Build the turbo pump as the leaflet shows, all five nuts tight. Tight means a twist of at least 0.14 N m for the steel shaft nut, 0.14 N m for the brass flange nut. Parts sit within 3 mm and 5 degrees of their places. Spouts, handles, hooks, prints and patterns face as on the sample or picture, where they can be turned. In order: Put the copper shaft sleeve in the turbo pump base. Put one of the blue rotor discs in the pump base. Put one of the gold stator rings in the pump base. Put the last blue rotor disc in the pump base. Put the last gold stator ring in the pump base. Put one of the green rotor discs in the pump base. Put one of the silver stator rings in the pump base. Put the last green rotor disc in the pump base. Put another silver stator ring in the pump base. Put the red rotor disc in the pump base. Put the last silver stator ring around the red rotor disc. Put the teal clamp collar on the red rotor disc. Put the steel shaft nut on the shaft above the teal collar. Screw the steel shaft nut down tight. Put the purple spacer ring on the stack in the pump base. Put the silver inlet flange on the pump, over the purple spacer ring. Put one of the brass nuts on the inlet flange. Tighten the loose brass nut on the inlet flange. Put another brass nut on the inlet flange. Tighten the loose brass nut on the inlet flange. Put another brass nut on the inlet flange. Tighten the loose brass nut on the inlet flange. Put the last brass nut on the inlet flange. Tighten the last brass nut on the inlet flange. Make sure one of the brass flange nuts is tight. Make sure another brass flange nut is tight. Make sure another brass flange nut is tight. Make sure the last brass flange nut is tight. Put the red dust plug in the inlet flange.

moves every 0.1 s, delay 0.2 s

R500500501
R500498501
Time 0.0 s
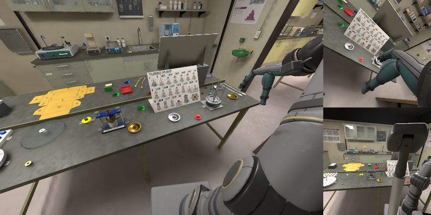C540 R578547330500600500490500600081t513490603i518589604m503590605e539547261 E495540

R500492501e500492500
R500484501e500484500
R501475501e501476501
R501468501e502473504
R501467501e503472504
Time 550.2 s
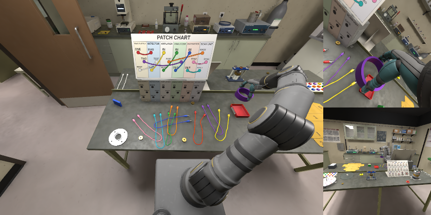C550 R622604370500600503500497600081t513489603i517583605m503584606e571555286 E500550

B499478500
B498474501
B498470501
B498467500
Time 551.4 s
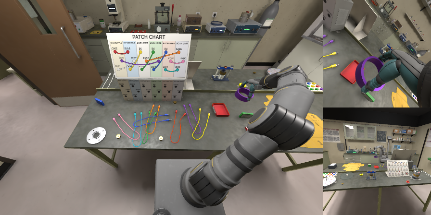C550 R622604370500600503500497600081t513489603i517582605m503584606e569555286 E500550

B496439501
B496436501
B496434500
B496432501
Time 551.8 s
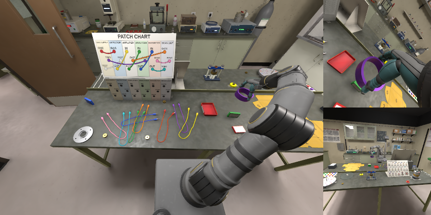C550 R622604370500600503500497600081t513489603i517582605m503584606e568555286 E500550

B496430501
B496427501
B496425500
B496424501
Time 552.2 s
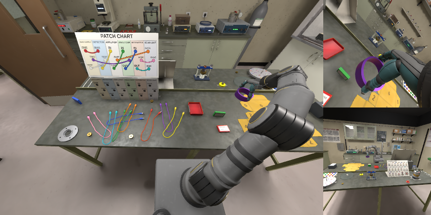C550 R622604370500600503500497600081t513489603i517582605m503584606e568555286 E500550

Rt499520504m502494501 B496423501
B495422501
B495420501
B495419501
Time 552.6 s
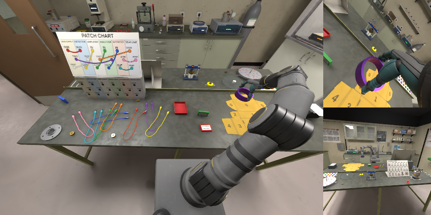C550 R622604370500600503500497600081t512489603i517582605m504583606e567555286 E500550

B495418501
B495418501
B495418501
B496418501
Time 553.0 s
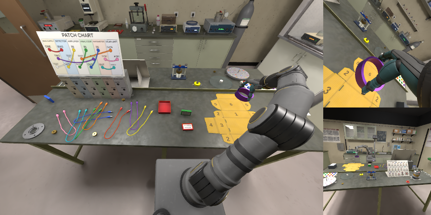C550 R622604370499600503500497600081t512489603i517582605m504583606e567556286 E500550

B495417501
B495417501
B495417501
B496418500
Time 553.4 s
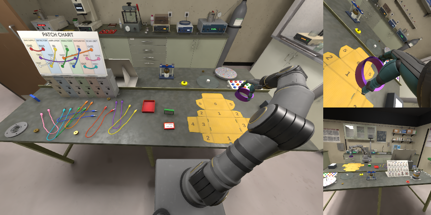C550 R622604370500600503500497600081t512489603i517582605m504583606e567555286 E500550

B495419501
B495420501
Rt501520504m500495500 B495421501
B496422500
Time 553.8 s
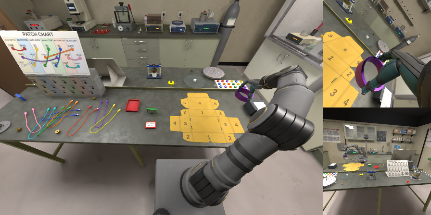C550 R622604370499600503500497600081t512489603i517582605m504583606e567556286 E500550

B496423501
B496424501
B495426501
B495428501
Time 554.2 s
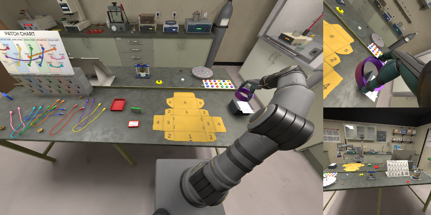C550 R622604370499600503500497600081t512489603i517582605m503583606e567556286 E500550

B496430501
B496432501
B496435500
B496438500
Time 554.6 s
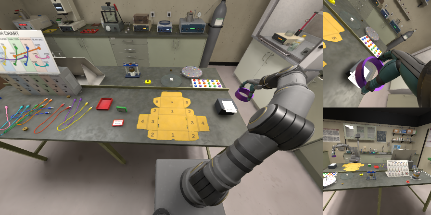C550 R622604370499600503500497600081t512489603i517582605m503583606e568556286 E500550

B497440501
B497442501
B497445501
B497448500
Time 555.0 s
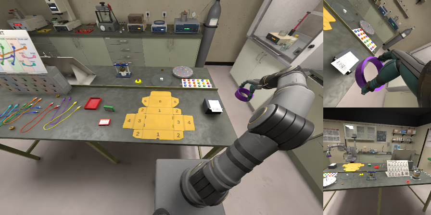C550 R622604370499600503500497600081t512489603i517582605m503583606e568556286 E500550

B497452500
B497455500
B497458501
B498461501
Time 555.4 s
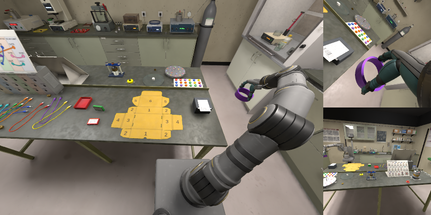C550 R622604370499600503500497600081t512489603i517582605m503583606e569556286 E500550

B498465501
B498468500
B498472500
B499475500
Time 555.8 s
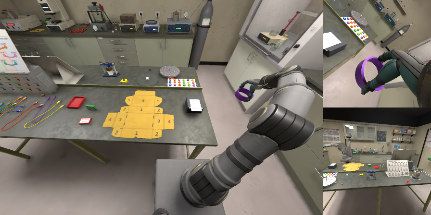C550 R622604370499600503500497600081t512489603i517582605m503583606e569556286 E500550

B499479500
B499483500
B499487500
B500491500
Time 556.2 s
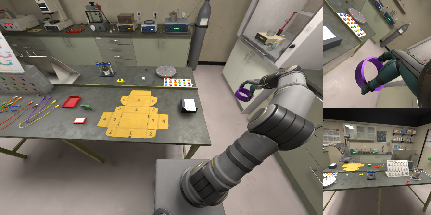C550 R622604370499600503500497600081t512489603i517582605m503583606e570556286 E500550

B500495500
hold
hold
hold
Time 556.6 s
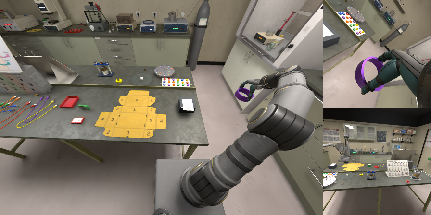C550 R622604370499600503500497600081t512489603i517582605m503583606e571556286 E500550

hold
hold
B500498503
B500493508
B499487515
